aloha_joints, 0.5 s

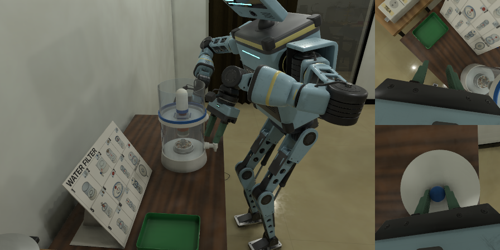R joints 85 74 -108 133 30 -64 -89, 344 -339 87, 34 -8 -94, -23 -97 0, 35. L joints 104 74 -79 128 -111 85 67, 454 353 314, 40 9 -91, 23 -97 0, 44. Torso joints 451. Base. Camera 720 1090 761, -21 -86 -46, -97 25 -3
[1.820, 1.297, -1.379, 2.240, -1.934, 1.482, 1.172, 0.40, 1.477, 1.297, -1.880, 2.317, 0.521, -1.119, -1.549, 0.31, 0.451, 0.000, 0.000, 0.000]

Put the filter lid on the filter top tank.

[1.817, 1.296, -1.381, 2.239, -1.936, 1.480, 1.171, 0.40, 1.788, 1.355, -1.736, 2.420, 0.978, -1.269, -1.912, 0.22, 0.451, 0.000, 0.000, 0.000]
